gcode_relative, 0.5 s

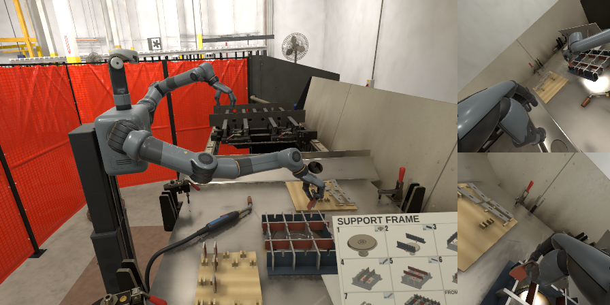R 793 -250 150, -2 -1 -100, 98 -22 -2, 0, tips 24 44 120, 25 62 126, 6 44 74, -13 40 66. L 515 240 485, 0 -1 -100, -92 39 0, 45, tips 17 -16 123, 26 -78 125, 6 -77 125, -15 -78 121. Base. Camera 316 -1128 714, 14 93 -34, 98 -17 -5

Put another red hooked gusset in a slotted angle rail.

T1 G91 G1 X-2.3 Y4.3 Z-4.7 A-1.8 B-7.5 C0.8 S0.0
